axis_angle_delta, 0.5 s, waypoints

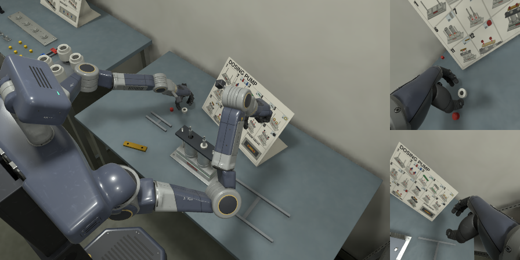R 593 -294 1232, 0 0 -100, 99 -17 0, 43, tips 15 18 125, 23 76 126, 6 76 126, -10 40 67, -21 39 59. L 690 135 916, 0 0 -100, -99 17 0, 42, tips 15 -18 125, 24 -75 125, 6 -75 125, -10 -40 66, -21 -39 60. Base. Camera -69 -629 2123, 45 41 -79, 67 -74 0

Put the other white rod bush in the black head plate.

right position: -0.1 0.0 0.1; gripper: 4.3; thumb: 0.0 -0.1 -0.1; index: 0.0 0.0 0.0; middle: 0.0 0.0 0.0; ring: 0.0 -0.1 -0.1; little: -0.1 0.0 -0.1
left position: 0.0 0.0 -3.2; thumb: 0.0 0.1 0.0; ring: 0.0 0.0 0.0; little: 0.0 0.0 0.0
base: 0.0 0.0 0.0
